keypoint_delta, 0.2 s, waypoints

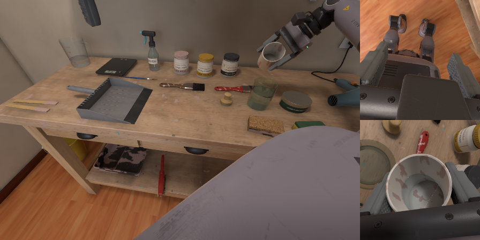R 326 223 580, -55 80 26, -42 -53 74, 74. L -137 26 165, 0 100 0, 81 0 59, 94. Camera 400, 0 68 73, 100 0 0

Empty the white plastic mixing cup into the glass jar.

R510508506504498522507502500 L500500500
